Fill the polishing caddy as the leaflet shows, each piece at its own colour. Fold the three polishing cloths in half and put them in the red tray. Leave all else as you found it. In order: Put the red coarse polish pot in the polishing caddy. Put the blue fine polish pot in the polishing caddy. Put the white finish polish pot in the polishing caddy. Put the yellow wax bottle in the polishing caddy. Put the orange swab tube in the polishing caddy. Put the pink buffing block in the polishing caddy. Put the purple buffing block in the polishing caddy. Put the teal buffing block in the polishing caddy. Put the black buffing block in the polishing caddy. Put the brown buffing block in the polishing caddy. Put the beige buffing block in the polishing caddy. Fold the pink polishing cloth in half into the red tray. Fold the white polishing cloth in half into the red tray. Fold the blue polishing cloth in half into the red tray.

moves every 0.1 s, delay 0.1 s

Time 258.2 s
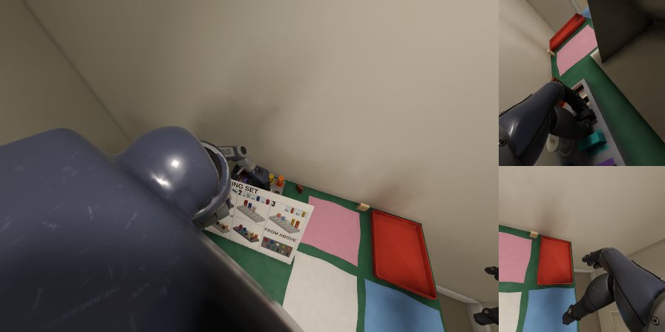C552 R620606251500600500579500562096t515488623i521606624m504606625r487607622l472604602e596601171 L513688361505600498408505538013t515467625i523439625m507439625r490457556l478458551e439596334 E552552

hold
Lt500502500i500499500r500501502l500501501
Lr500503503l501502505
Lt500501500r500502506l500501503
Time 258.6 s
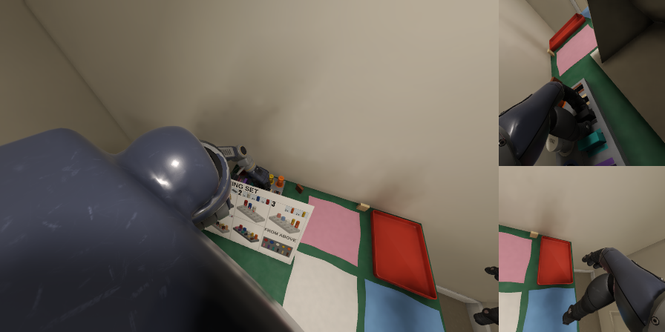C552 R620606250500600500579500562096t515488623i521606624m504606625r487607622l472604602e596601171 L513688361505600498408505538018t515469625i523436626m507436625r490459558l478459553e439596333 E552552

Lr500501504l501502505
Lr500500503l501501504
Lr500500502
Lr500500502l500500502
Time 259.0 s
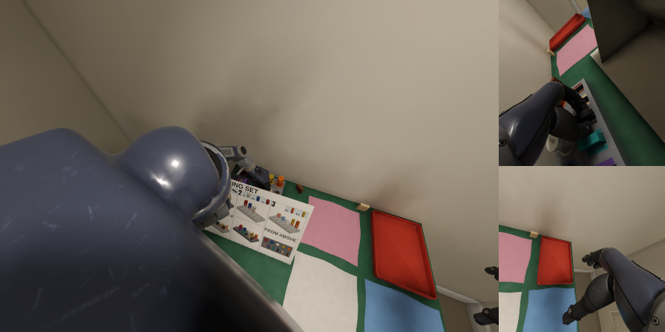C552 R620606250500600500579500562096t515488623i521606624m504606625r487607622l472604602e596601171 L513688361505600498408505538019t515470625i523437626m507436625r490460562l479461558e439596333 E552552

Lr500500502l500500502
Lr500500502
L500496500r500500502
L499489500
L499482500i500499500
L499479499
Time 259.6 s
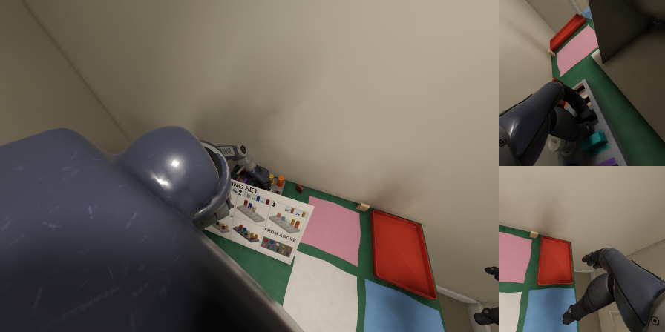C552 R620606250500600500579500562096t515488623i521606624m504606625r487607622l472604602e596601171 L513686361505600499408505538019t515470625i523437626m507436625r490460566l479461560e438595334 E552552

L503478499501501500500t500504500i500496500m500496500e495485505
L509478499503502500500e499484509
L518478499504502500500t500506500i500495500m500494500
L529479498504503501500t500506500i500495500m500495500
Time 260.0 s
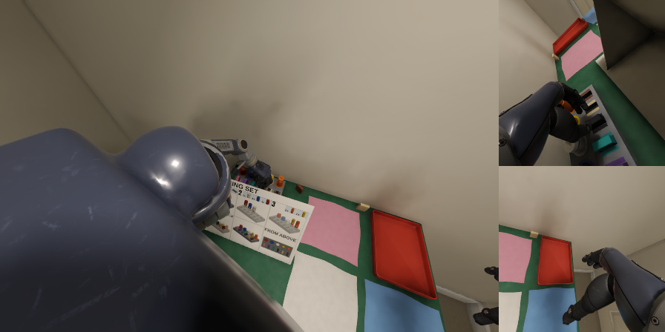C552 R620606250500600500579500562096t515488623i521606624m504606625r487607622l472604602e596601171 L515677361505600501408504539024t515473625i523434625m507433625r490460566l479461560e435589336 E552552

L536482498505504500500t500505500i500495500m500495500
L537486496506504499500t500507500i500493500m500494500e521491516
L535489496507505498500t500505500i500495500e521493514
L532492495507507496500t500507500i500493500m500493500e519498510
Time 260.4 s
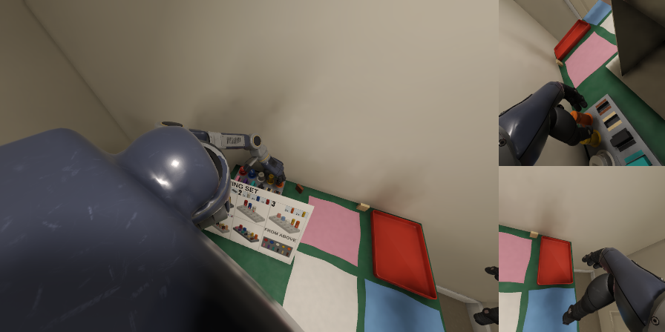C552 R620606250500600500579500562096t515488623i521606624m504606625r487607622l472604602e596601171 L529669361505600508410501544037t515479625i523427626m507427625r490460566l479461560e442584342 E552552

L528494495507508495500t500504500i500496500m500496500
L525496495507507496500t500506500i500494500m500494500
L523497495506506496500
L521498495505505496500t500506500i500495500m500495500
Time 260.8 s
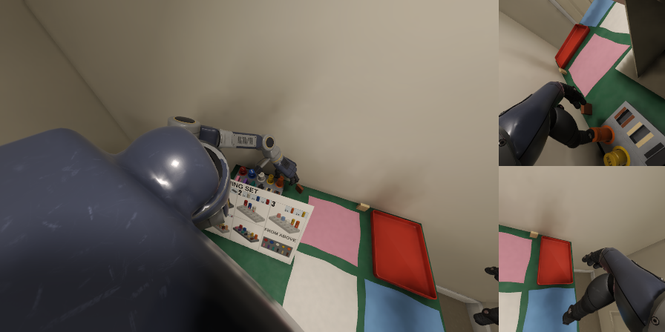C552 R620606250500600500579500562096t515488623i521606624m504606625r487607622l472604602e596601171 L542666360511598517416500554050t515485625i523421626m507420625r490460566l479461560e450584346 E552552

L516499496504504497500
L507499497
hold
L499499499501500500500
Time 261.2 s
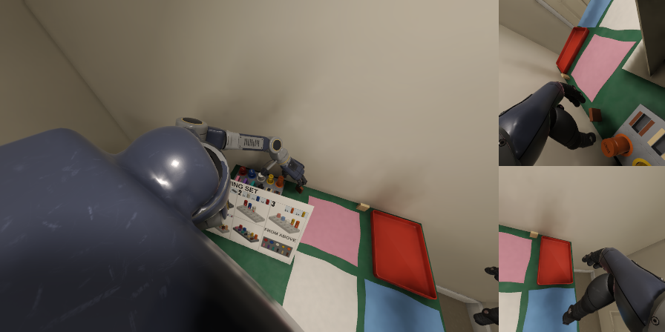C552 R620606250500600500579500562096t515488623i521606624m504606625r487607622l472604602e596601171 L549666358516596522419500559060t514491625i523416626m507416625r490460566l479461560e453585347 E552552

hold
hold
Li500499500
Lt501504501i499495501m499509497
Lt501511500i496487500m498523486
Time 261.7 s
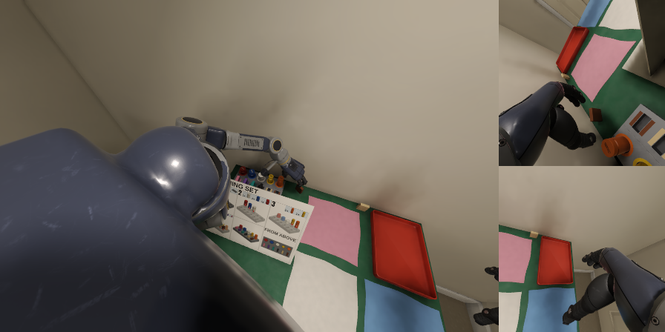C552 R620606250500600500579500562096t515488623i521606624m504606625r487607622l472604602e596601171 L549666358516596523419500559061t514491625i523415626m507416625r490460566l479461560e453585347 E552552

Lt500517499i494483499m499538464
Lt500517498i494485498m500530457
Li495491498m501516469
Lm501504486
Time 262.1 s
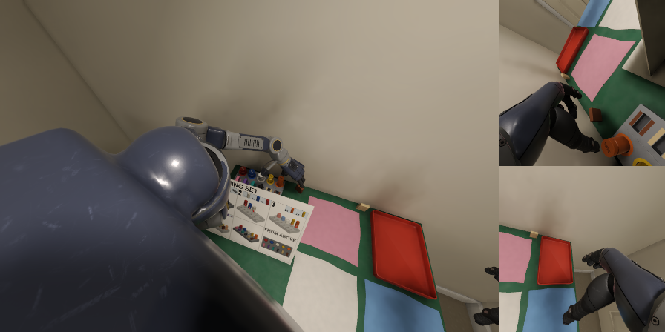C552 R620606250500600500579500562096t515488623i521606624m504606625r487607622l472604602e596601171 L549666358516596523419500559068t515508624i518397625m505453592r490460566l479461560e453585347 E552552

Lm501501493
hold
L500501500500501499500t500497501i500503501
L504505501502504498500
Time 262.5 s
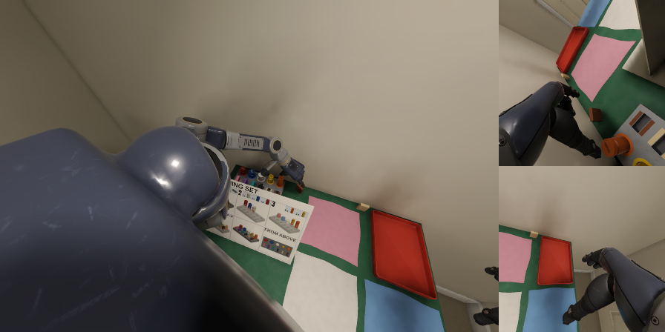C552 R620606250500600500579500562096t515488623i521606624m504606625r487607622l472604602e596601171 L549666358516596523419500559072t515512623i515394624m506456575r490460566l479461560e453585347 E552552

L508508501503506497500t500494502i500506502
L511512501504508495500t500492502i500508502m500500499l500500499
L513514501505509494500t500495500i500506500e512518495
L515516502506510494500t500492500i500507500
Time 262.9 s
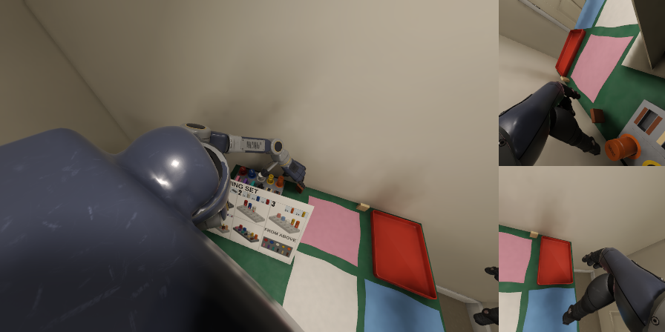C552 R620606250500600500579500562096t515488623i521606624m504606625r487607622l472604602e596601171 L553670359523594525424501565063t515507625i515400626m507456574r490460566l479461560e456591345 E552552

L515516503507511494500t500498500i500502500
L514516502506511494500t500501500i500501500m500500501l501500501
L512513501505509494500t500494500i500508500
L510511501505508495500t500491499i500510499
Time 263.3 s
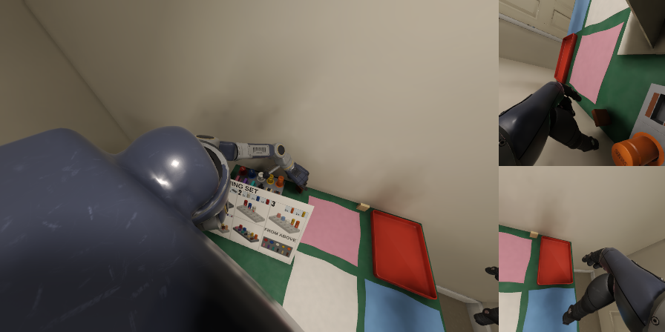C552 R620606250500600500579500562096t515488623i521606624m504606625r487607622l472604602e596601171 L561677361537589528437501578056t515502625i515406626m507456574r490460566l479461560e464601341 E552552

L507508501504506497500t500491499i500509499
L503504500t500493500i500504500
Lt500496500i500502500
Li500505500m500500499l500500499
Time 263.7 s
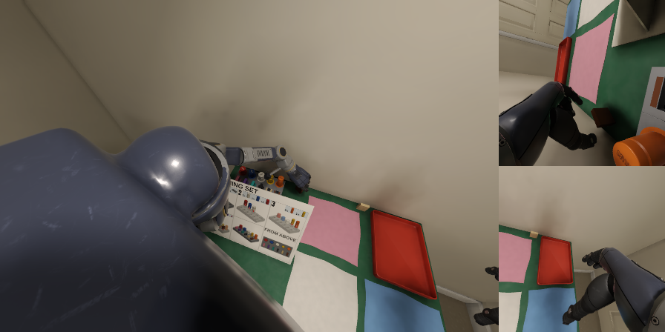C552 R620606250500600500579500562096t515488623i521606624m504606625r487607622l472604602e596601171 L564680361542586529443500582041t515492624i515417625m507456575r490460566l479461560e467603340 E552552

Lt500501500i500501500
Lt500499500
Li500498500
Lt500499500
L499499500l500500501
Lm500500501
hold
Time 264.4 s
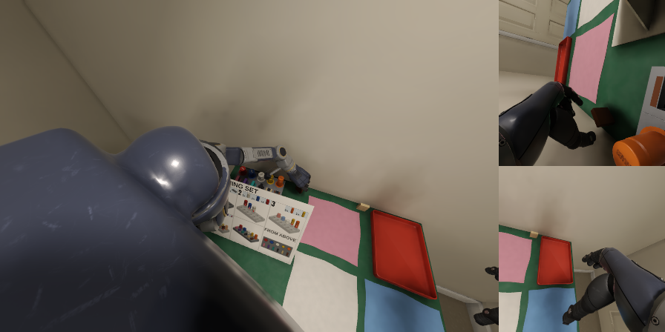C552 R620606250500600500579500562096t515488623i521606624m504606625r487607622l472604602e596601171 L564680362542586529443500582037t515489625i515418625m507456574r490460566l479461560e467603340 E552552

hold
Le502496503
Le503491507
Le504487509
Le505486510
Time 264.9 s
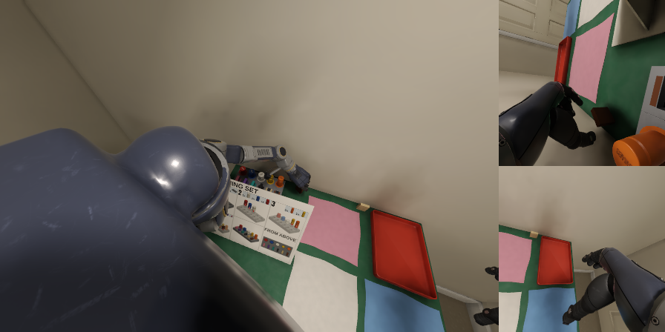C552 R620606250500600500579500562096t515488623i521606624m504606625r487607622l472604602e596601171 L564680362542586529443500582037t515489625i515418625m507456575r490460566l479461560e467601341 E552552

Le505486509
hold
hold
hold
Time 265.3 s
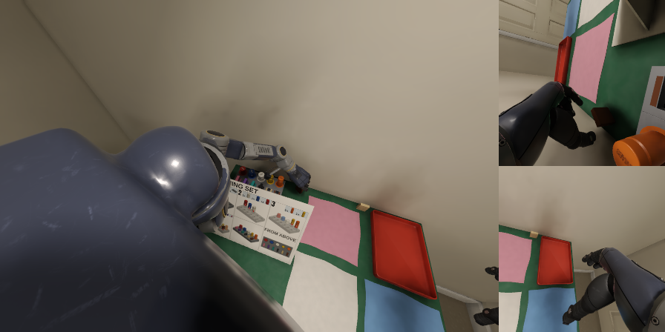C552 R620606250500600500579500562096t515488623i521606624m504606625r487607622l472604602e596601171 L564680362542586529443500582037t515489625i515418625m507456575r490460566l479461560e468596345 E552552

L499505500
L500511500
L501515499
L501517500e511509494
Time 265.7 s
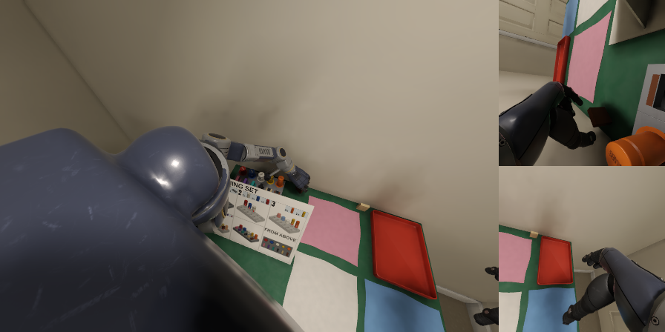C552 R620606250500600500579500562096t515488623i521606624m504606625r487607622l472604602e596601171 L564684362542586529443500582037t515489625i515418625m507456575r490460566l479461560e470598344 E552552

L501516500e512508495
L501512500e510507495
L500506500
hold
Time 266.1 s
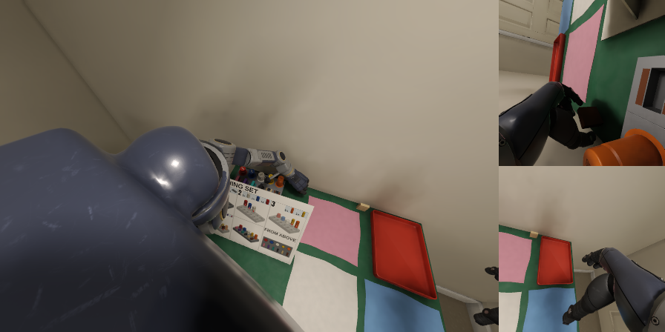C552 R620606250500600500579500562096t515488623i521606624m504606625r487607622l472604602e596601171 L565690362542586529443500582037t515489625i515418625m507456575r490460566l479461560e474602341 E552552

hold
L499499499
Lt500496500i500504500
Li500505500
Lt500496500i500505500
Lt500496500i500505500
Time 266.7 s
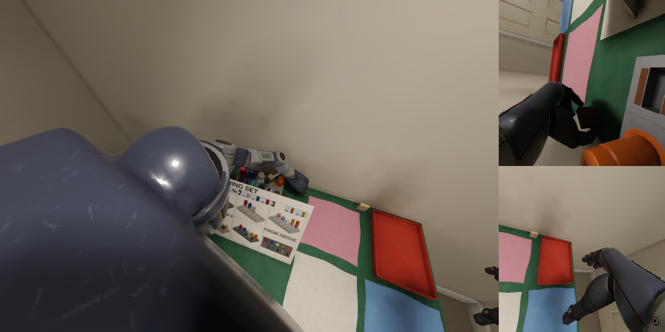C552 R620606250500600500579500562096t515488623i521606624m504606625r487607622l472604602e596601171 L565690362542586529443500582032t515486625i515422625m507456575r490460566l479461560e474602341 E552552

Lt500496500i500505500
Lt500496500i500504500
Lt500496500i500504500
Lt500496500i500504500
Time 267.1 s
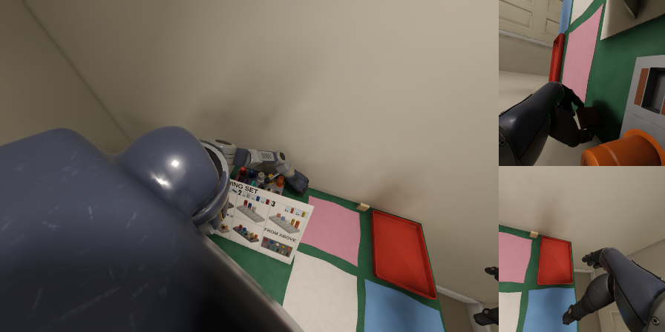C552 R620606250500600500579500562096t515488623i521606624m504606625r487607622l472604602e596601171 L565690362542586529443500582024t515481625i515428625m507456575r490460566l479461560e474602341 E552552

Lt500495500i500504500
Lt500498500i500502500
Lt500493499i501506499m500500498r500500499l500500498
Lt500489497i501511497m500500497r500500497
Lt501487497i502513497m500500497l501500497
Lt501486497i501514497m500500497r500500497
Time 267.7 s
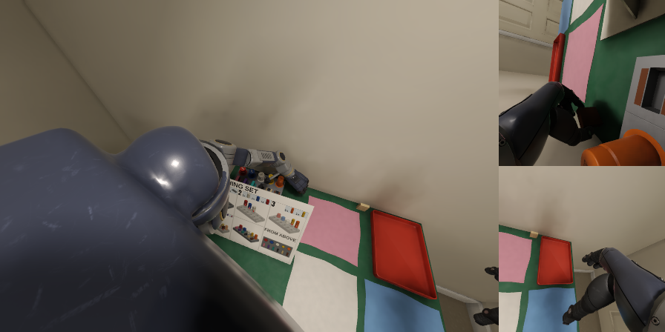C552 R620606250500600500579500562096t515488623i521606624m504606625r487607622l472604602e596601171 L565690362542586529443500582022t515479625i515429625m507456573r490460565l478461559e474602341 E552552

Lm500500497r500500497l501499497
Lm500500497
Lm500500497r500500497l500500498
Lm500500497r500500497l500500498
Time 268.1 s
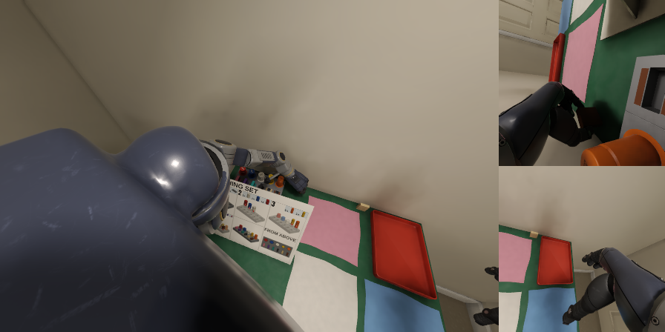C552 R620606250500600500579500562096t515488623i521606624m504606625r487607622l472604602e596601171 L565690362542586529443500582022t515479624i515429625m507456568r490460561l479460555e474602341 E552552

hold
Lm500500497r500499498l500499498
L499498499
L499497499
L499496500m500499498r500499499l500499498
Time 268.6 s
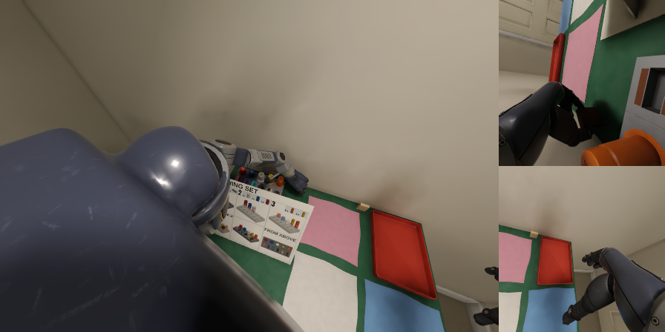C552 R620606250500600500579500562096t515488623i521606624m504606625r487607622l472604602e596601171 L565690362542586529443500582022t515479624i515429625m507456565r490459558l479459553e474602341 E552552

L499495499
L497495496501503499500
L495496494501505499500r499499499
L494496492500506500500
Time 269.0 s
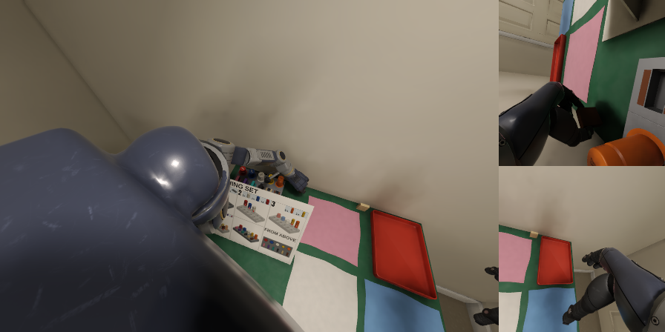C552 R620606250500600500579500562096t515488623i521606624m504606625r487607622l472604602e596601171 L564688362543586529444500583022t515479624i515429625m507455563r490459557l478458551e473601342 E552552

L493496490500507500500
L492497489500509500500
L491498489500510500500
L491499488500510500500e501496503
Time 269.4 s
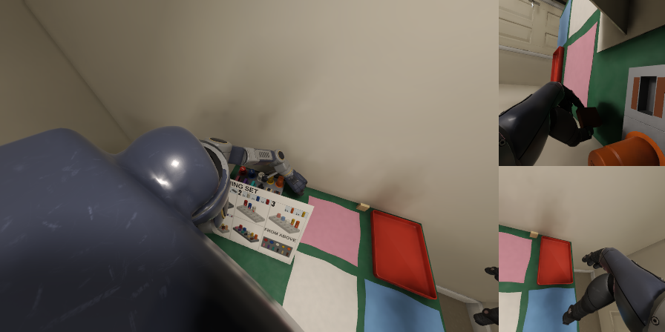C552 R620606250500600500579500562096t515488623i521606624m504606625r487607622l472604602e596601171 L561687358546585524454500589022t515479624i515429625m507455563r490458556l478458551e470601342 E552552

L491500488500510500500
L492502490500509501500
L493503491499508501500
L494503491499507500500
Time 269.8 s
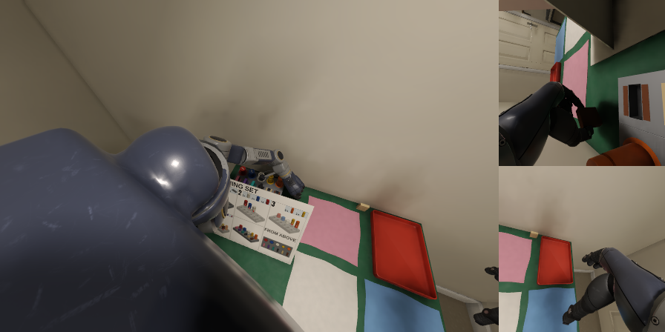C552 R620606250500600500579500562096t515488623i521606624m504606625r487607622l472604602e596601171 L558688353549586517467500594022t515479624i515429625m507455563r490458556l478458551e470600343 E552552

L495503493500506500500
L496501496
L498500498
hold
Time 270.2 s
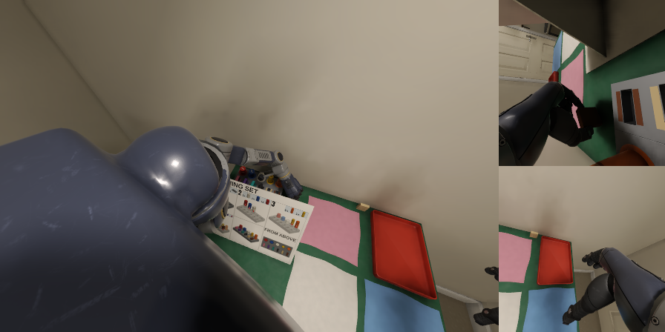C552 R620606250500600500579500562096t515488623i521606624m504606625r487607622l472604602e596601171 L556689350550586513475500597022t515479624i515429625m507455563r490458556l478458551e471600342 E552552

hold
L500500499
L499502499
L499502499
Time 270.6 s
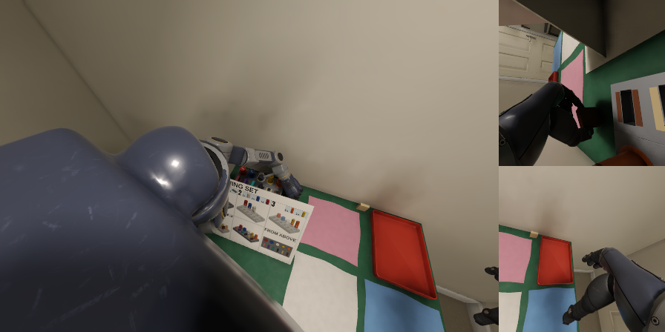C552 R620606250500600500579500562096t515488623i521606624m504606625r487607622l472604602e596601171 L556690350550586513475500597022t515479624i515429625m507455563r490458556l478458551e471601342 E552552

L500502499
L500501499
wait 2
Lt500493499i501507499
Lt500499500i500501500
Lt500502500i500499500
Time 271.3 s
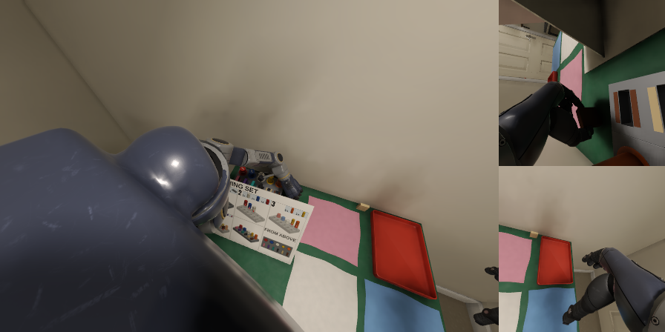C552 R620606250500600500579500562096t515488623i521606624m504606625r487607622l472604602e596601171 L556690350550586513475500597022t515479624i515429625m507455563r490458556l478458551e472601342 E552552

Lt500503500i500497500
Lt500504500i500496500
Lt500507500i500492500m500501503r500501502l500501501
Li500493500m500500506r501503503l501503503
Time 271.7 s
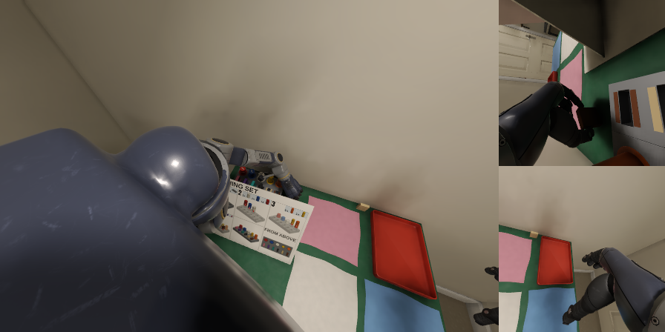C552 R620606250500600500579500562096t515488623i521606624m504606625r487607622l472604602e596601171 L556690350550586513475500597028t515483624i515425625m507455563r490458556l478458551e472601342 E552552

Lt500504500m500500506r500501506l501502505
Lm500500506
Lm499501505r500501503l500500502
Lm499501504r500500502l500500503
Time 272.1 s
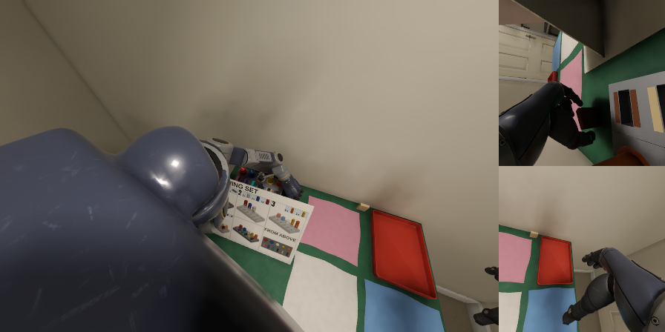C552 R620606250500600500579500562096t515488623i521606624m504606625r487607622l472604602e596601171 L556690350550586513475500597036t515488624i514419625m507456571r490459562l479461556e472601342 E552552

Lr500500502
Lr500499503l500500503
Lm500500501r500500502
Lr500500502
L499496499
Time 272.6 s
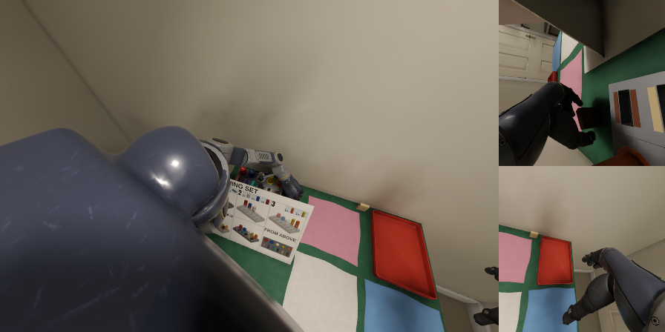C552 R620606250500600500579500562096t515488623i521606624m504606625r487607622l472604602e596601171 L556690350550586513475500597036t515488624i514419625m506457574r490460565l478461559e472601342 E552552

L499489498500498500500l501500501
L499485498500495500500
L498484498500495500500
L498487499499494501500e491490505
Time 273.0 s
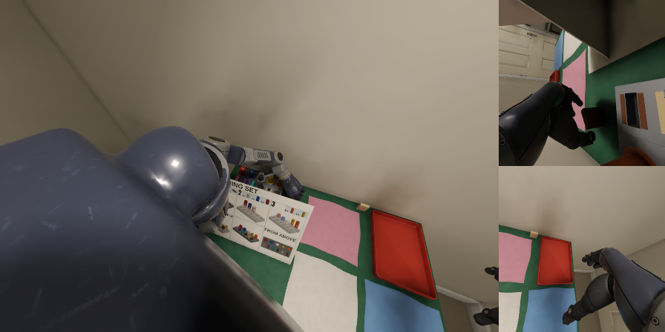C552 R620606250500600500579500562096t515488623i521606624m504606625r487607622l472604602e596601171 L556687349549586515471500596036t515488624i515419625m506457574r490460566l479461560e468600342 E552552

L500490499498491503500
L501492499497488504500
L501492499496487505500
L500492499496487506500
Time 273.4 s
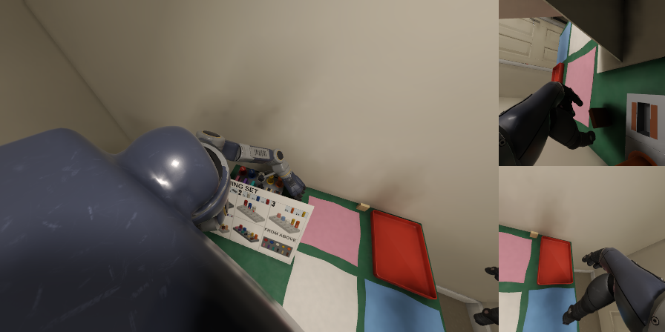C552 R620606250500600500579500562096t515488623i521606624m504606625r487607622l472604602e596601171 L556682349542589519457502590036t515488624i515419625m506457574r490460566l479461560e464594345 E552552

L500493499495486506500
L500494500495486506500e505486508
L501495501496486506500
L501496501496487506500
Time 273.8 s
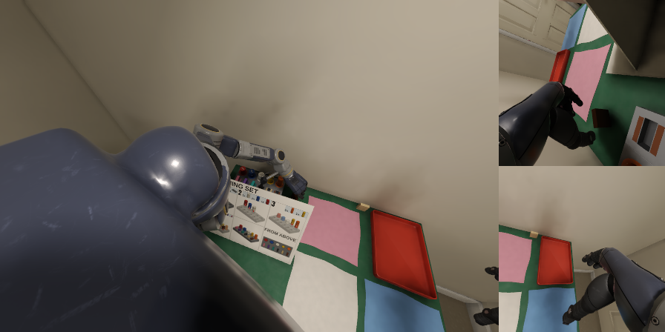C552 R620606250500600500579500562096t515488623i521606624m504606625r487607622l472604602e596601171 L556680350531593520441503580036t515488624i515419625m506457574r490460566l479461560e464590347 E552552

L501496501496488505500
L500497501497489504500
L500498501497491504500
L500499500497492504500
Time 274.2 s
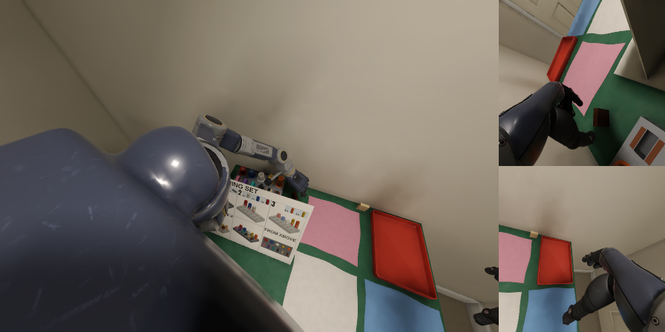C552 R620606250500600500579500562096t515488623i521606624m504606625r487607622l472604602e596601171 L556678350518596519425501566036t515488624i515419625m506457574r490460566l479461560e467584350 E552552

L500498502498492503500
L500498501498495502500
L500499500499498501500
hold
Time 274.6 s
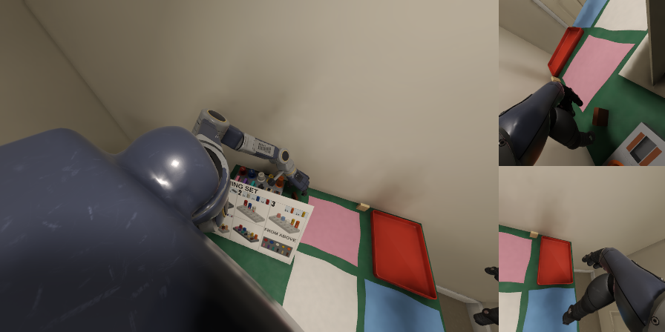C552 R620606250500600500579500562096t515488623i521606624m504606625r487607622l472604602e596601171 L556678351513598517419500559036t515488624i515419625m506457574r490460566l479461560e469582351 E552552

hold
hold
Lt500502501i501496501m500500504
Lt500510501i504488501m499495522
Lt500518500i506482500m499472544
